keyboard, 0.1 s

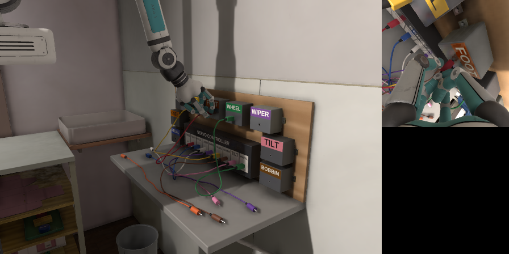R 51 189 994, 56 77 30, 57 -9 -82, 23, tips 0 -18 146, -20 6 98, 12 16 147, -12 17 146, 10 3 129. Base. Camera 415, 0 24 97, 100 2 0

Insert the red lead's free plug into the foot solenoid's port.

> f1 i1 e1 j1 x1
